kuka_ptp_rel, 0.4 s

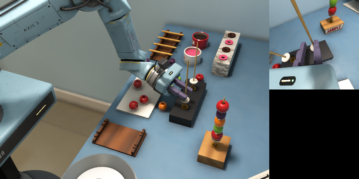R joints -40 63 12 104 -147 91 -45, 570 329 87, 94 -20 -26, -21 -98 -1, 22. Torso joints 531. Camera 739 -334 740, -33 66 -68, 91 40 -5

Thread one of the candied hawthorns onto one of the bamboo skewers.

PTP_REL {A1 -1.21, A2 -2.55, A3 3.11, A4 5.08, A5 2.30, A6 2.11, A7 -0.01}
GRIP(40.0)
